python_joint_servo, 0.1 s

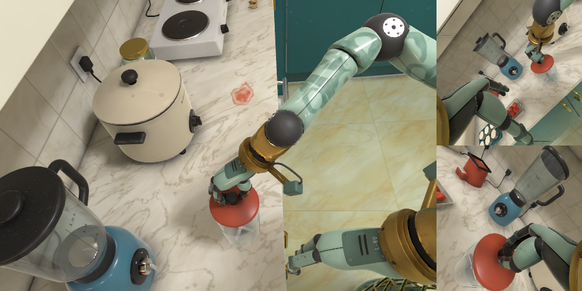R joints 119 30 56 88 -96 -45 53, 522 -119 161, 5 1 -100, 98 18 5, 17, tips 13 25 104, 17 55 105, 3 55 105. L joints 145 22 74 111 103 76 -95, 364 33 278, 0 0 -100, -100 0 0, 81, tips 13 10 103, 18 -89 104, 3 -89 105. Torso joints 764. Camera 432 147 702, 19 -58 -79, -98 -8 -18
right.servo_j([2.078, 0.529, 0.982, 1.533, -1.672, -0.792, 0.925])
right.gripper.move(0.017)
right.move_thumb(0.013, 0.025, 0.104)
right.move_index(0.017, 0.055, 0.105)
right.move_middle(0.003, 0.055, 0.105)
left.servo_j([2.539, 0.375, 1.289, 1.937, 1.798, 1.321, -1.651])
left.gripper.move(0.081)
left.move_thumb(0.013, 0.010, 0.103)
left.move_index(0.018, -0.089, 0.104)
left.move_middle(0.003, -0.089, 0.105)
torso.move(0.764)

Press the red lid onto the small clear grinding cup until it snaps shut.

right.servo_j([2.050, 0.519, 0.966, 1.543, -1.710, -0.751, 0.960])
right.gripper.move(0.002)
right.move_thumb(0.014, 0.039, 0.100)
right.move_index(0.017, 0.045, 0.102)
right.move_middle(0.004, 0.051, 0.104)
left.servo_j([2.541, 0.377, 1.289, 1.940, 1.798, 1.321, -1.650])
